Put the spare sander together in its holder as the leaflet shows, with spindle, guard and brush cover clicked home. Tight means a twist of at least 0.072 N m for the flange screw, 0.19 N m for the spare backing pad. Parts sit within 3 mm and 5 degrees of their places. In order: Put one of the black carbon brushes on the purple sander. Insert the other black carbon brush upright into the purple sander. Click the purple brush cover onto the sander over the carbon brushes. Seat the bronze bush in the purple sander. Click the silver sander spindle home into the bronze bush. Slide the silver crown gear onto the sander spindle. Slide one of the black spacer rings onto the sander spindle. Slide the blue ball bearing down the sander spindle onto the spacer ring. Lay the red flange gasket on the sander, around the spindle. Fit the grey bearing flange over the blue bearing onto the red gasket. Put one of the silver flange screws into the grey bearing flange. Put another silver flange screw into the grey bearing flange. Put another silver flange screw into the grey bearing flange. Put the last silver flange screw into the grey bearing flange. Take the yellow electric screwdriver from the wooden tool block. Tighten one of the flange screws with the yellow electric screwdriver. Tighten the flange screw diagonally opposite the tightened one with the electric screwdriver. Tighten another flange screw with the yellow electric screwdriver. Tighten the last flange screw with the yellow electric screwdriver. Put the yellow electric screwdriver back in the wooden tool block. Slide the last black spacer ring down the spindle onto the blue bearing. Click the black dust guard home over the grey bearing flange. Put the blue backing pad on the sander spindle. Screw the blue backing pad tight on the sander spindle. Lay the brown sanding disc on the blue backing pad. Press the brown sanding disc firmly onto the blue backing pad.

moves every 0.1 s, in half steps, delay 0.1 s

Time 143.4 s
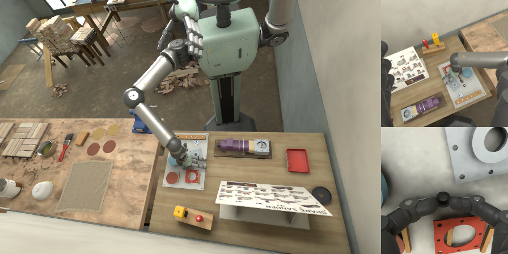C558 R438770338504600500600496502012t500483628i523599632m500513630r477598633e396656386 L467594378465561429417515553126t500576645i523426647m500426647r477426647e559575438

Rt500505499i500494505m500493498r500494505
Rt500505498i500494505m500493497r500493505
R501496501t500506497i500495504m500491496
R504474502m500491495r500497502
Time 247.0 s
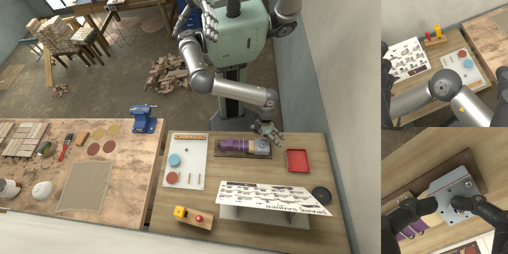C558 R546746368502600498584497446014t500483629i523602629m500515631r477602630e478646386 L479593393465561429416514553126t500576645i523426647m500426647r477426647e571575453

R385498549500470500500e392478499
R388502544501468501500e395486505
R385508541501464501500e393490512
R385510535501464501500e395490519
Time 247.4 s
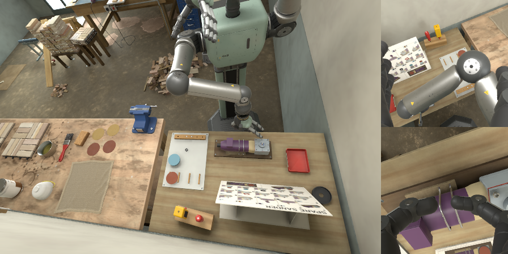C558 R522745378503600498594496466014t500483629i523602629m500515631r477602629e453641385 L478593393465561429416515553126t500576645i523426647m500426647r477426647e571575453

R384510531501464501500e396494526
R386512527501464501500e398498532
R385514523501462501500e395502540
R386514518501464501500e395504548
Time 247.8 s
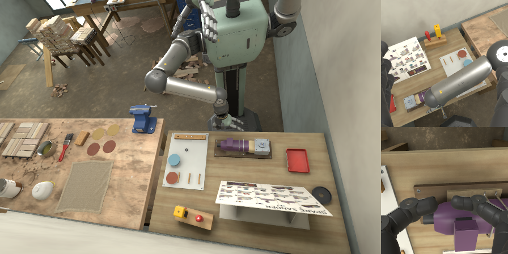C558 R493748385504600499600496496014t500483629i523602629m500515631r477602629e430639391 L478594393465561429416515553126t500576645i523426647m500426647r477426647e571575453

R382518517501464501500e390526558
R386518513500466500500e391536568
R385520508501468501500e400546574
R387522501501472501500
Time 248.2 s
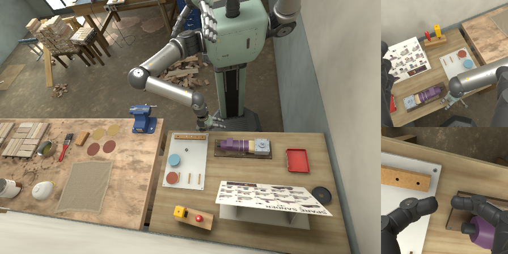C558 R471751387504600500598496520014t500483629i523602629m500515631r477602629e406644404 L478594393465561429416515553126t500576645i523426647m500426647r477426647e571575453

R398524499501478501500
R414524495499482501500e451534559
R441524495499486501500e469534540
R462522497e482516522
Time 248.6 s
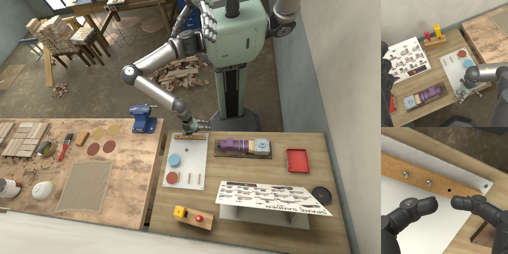C558 R446758386504600501593496538014t500483629i523602629m500515631r477602629e390652420 L478594393465561429416515553126t500576645i523426647m500426647r477426647e571575453

R485510498500498500500e497504506 Le497500497
Re499500501
hold
hold
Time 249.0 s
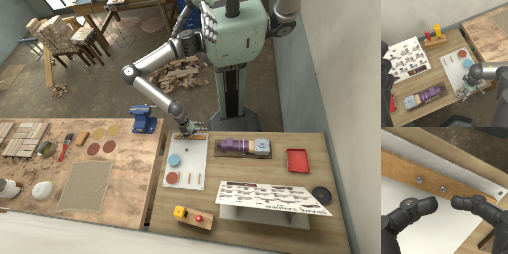C558 R443760386504600502592496540014t500483629i523602629m500515631r477602629e387654423 L479593392465561429416515553126t500576645i523426647m500426647r477426647e571575453

R503500503
hold
R504498502
hold
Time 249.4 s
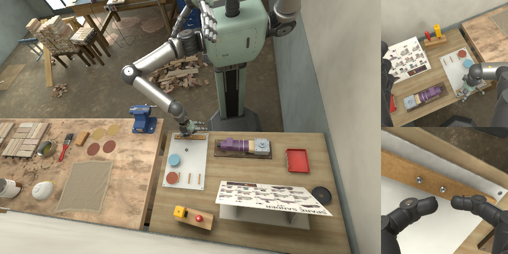C558 R443760386504600502592496540014t500483629i523602629m500515631r477602629e388654423 L478594393465561429416515553126t500576645i523426647m500426647r477426647e571574453

R504498502
hold
hold
hold
R500508500
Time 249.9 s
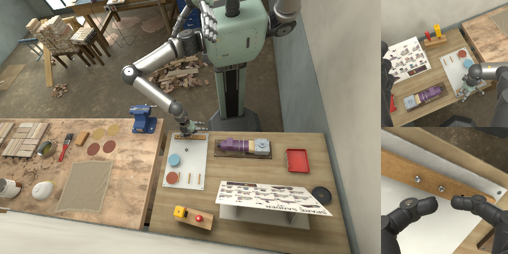C558 R443760386504600502592496540014t500483629i523602629m500515631r477602629e388654422 L478594393465561429416515553126t500576645i523426647m500426647r477426647e571574453

R500520500499500501500
R500528500
R501528499
R501520501
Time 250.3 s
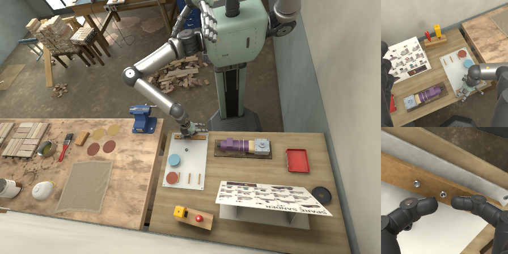C558 R443765385503600501592496540014t500483629i523602629m500515631r477602629e389656421 L478594393465561429416515553126t500576645i523426647m500426647r477426647e571574453

R501514501
Re500514500
hold
hold
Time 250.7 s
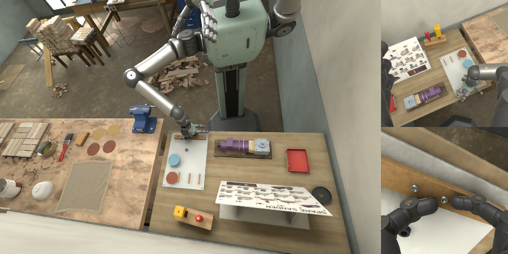C558 R443768385503600501592497540013t500484628i523602629m500515631r477602629e389658420 L478594393465561429416515553126t500576645i523426647m500426647r477426647e571575453

hold
R503502503501498501500t500501501m500498500
Rt500504501m500495500
hold
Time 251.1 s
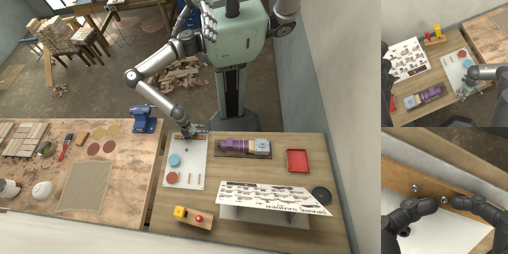C558 R443768385503600501591497540012t500484628i523602629m500514631r477602629e389658420 L478594393465561429416515553126t500576645i523426647m500426647r477426647e571575453

Rt500504501m500495500
Rt500504500m500495500
Rm500495500
Rt500499500i500500501m500498499
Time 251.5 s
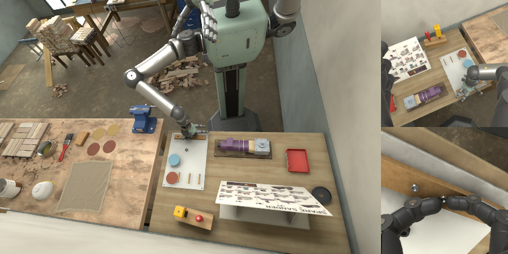C558 R443768385503600501591497540004t500488629i523602629m500509631r477602629e389658420 L478594393465561429416515553126t500576645i523426647m500426647r477426647e571575453

Rt500501499i500498502m500495497r500497503
Rt500501498i500496504r500494505
R501502504t500503498i500494505m500495497
Rt500503499i500494505r500494505
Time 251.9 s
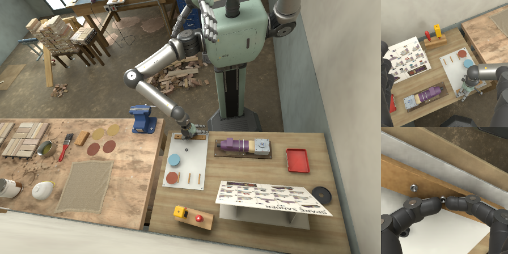C558 R443768385503600501591497540004t500487628i523600631m500509630r477599632e389658420 L479594393465561429416515553126t500576645i523426647m500426647r477426647e571575453

Ri500494505m500495498r500494504
R501498504i500494504r500494504
R503476503
R507450499i500498501r500496502
